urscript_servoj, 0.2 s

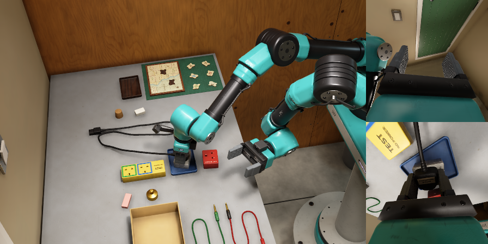R joints -19 66 65 -30 54 57, 793 -23 53, 12 -5 -99, -34 -94 1, 46. L joints -20 50 120 38 -100 -25, 626 155 183, 90 40 17, -41 91 0, 78. Camera 904 1068 1386, -8 -68 -73, -99 16 -5
servoj([-0.3324, 1.1597, 1.1328, -0.5221, 0.9362, 0.9896]) # right
rq_move(130) # right
servoj([-0.3543, 0.8793, 2.0946, 0.6675, -1.7439, -0.4428]) # left
rq_move(44) # left

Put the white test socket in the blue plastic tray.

servoj([-0.3321, 1.1609, 1.1356, -0.5253, 0.9317, 0.9942]) # right
rq_move(157) # right
servoj([-0.3545, 0.8796, 2.0938, 0.6682, -1.7442, -0.4427]) # left
